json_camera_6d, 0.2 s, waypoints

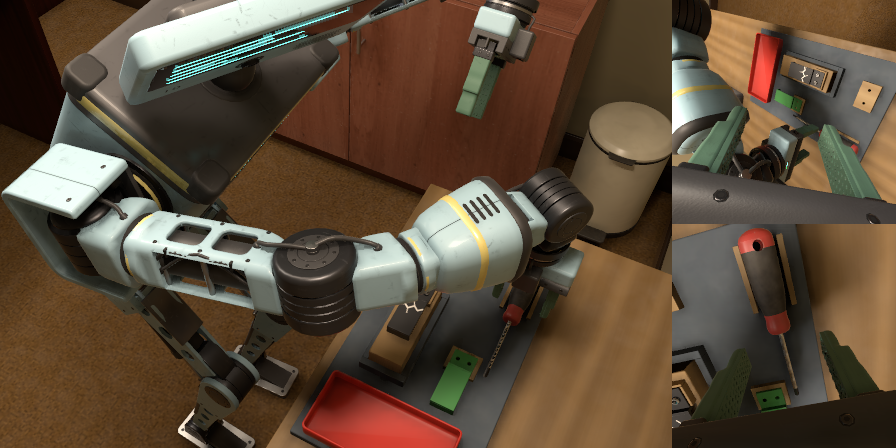R 271 108 1054, 1 63 78, 88 37 -31, 62. L 181 -155 963, -32 92 21, 36 -9 93, 64. Base. Camera 1821, 0 -64 -77
{"right": {"position": [0.271, 0.108, 1.054], "rotation": [0.484, -0.682, 0.548, 0.875, 0.370, -0.312], "gripper": 0.062}, "left": {"position": [0.181, -0.155, 0.963], "rotation": [-0.875, -0.373, 0.308, 0.364, -0.088, 0.927], "gripper": 0.064}, "base": [0.000, 0.000, 0.000]}

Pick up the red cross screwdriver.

{"right": {"position": [0.275, 0.106, 1.059], "rotation": [0.483, -0.684, 0.546, 0.876, 0.367, -0.314], "gripper": 0.062}, "left": {"position": [0.180, -0.155, 0.963], "rotation": [-0.875, -0.373, 0.308, 0.364, -0.090, 0.927], "gripper": 0.064}, "base": [0.000, 0.000, 0.000]}
